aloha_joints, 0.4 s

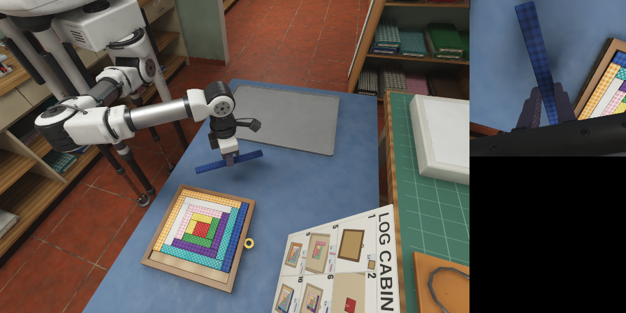R joints 71 98 -85 117 -81 91 -1, 662 -87 90, -1 0 -100, 74 -67 -1, 20. Torso joints 592. Base. Camera 958 -429 638, -40 50 -77, 84 54 -9
[1.234, 1.704, -1.488, 2.039, -1.408, 1.586, -0.024, 0.18, 0.592, 0.000, 0.000, 0.000]

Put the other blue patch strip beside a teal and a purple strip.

[1.341, 1.696, -1.503, 1.872, -1.431, 1.596, -0.106, 0.00, 0.592, 0.000, 0.000, 0.000]
